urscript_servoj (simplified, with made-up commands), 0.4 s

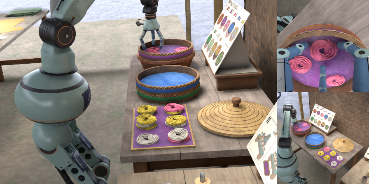R joints -47 41 84 -7 51 28, 380 428 128, 0 0 -100, 91 41 0, 83, tips 0 -50 146, 43 24 146, -43 24 146. Torso joints 287. Base. Camera 387 -1579 690, -5 92 -38, 100 2 -8
servoj([-0.8278, 0.7125, 1.4599, -0.1165, 0.8849, 0.4805])
rq_move(106)
set_thumb([0.000, -0.050, 0.146])
set_index([0.043, 0.024, 0.146])
set_middle([-0.043, 0.024, 0.146])
set_torso([0.287])
set_base([0.000, 0.000, 0.0000])

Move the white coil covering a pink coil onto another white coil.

servoj([-0.7911, 0.5962, 1.5281, -0.1079, 0.9348, 0.3902])
rq_move(97)
set_thumb([0.000, -0.052, 0.146])
set_index([0.045, 0.026, 0.146])
set_middle([-0.045, 0.026, 0.146])
